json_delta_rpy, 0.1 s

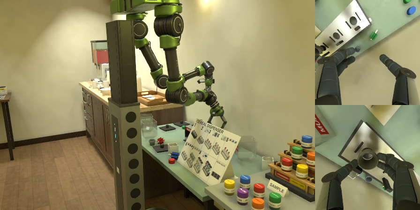R 487 -90 912, 0 0 -100, -70 71 0, 42, tips 0 -29 144, 12 30 147, -12 29 147. L 607 176 1070, 0 0 -100, 66 75 0, 57, tips 0 38 146, 12 -37 147, -12 -37 147. Base. Camera -622 -1592 1494, 40 89 -22, 91 -42 -4

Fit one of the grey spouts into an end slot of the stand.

{"right": {"position": {"x": 0.0, "y": -2.0, "z": -2.4}, "rotation": {"roll": 2.7, "pitch": -2.4, "yaw": -0.1}, "grip": 0.21}, "left": {"grip": 0.46}}
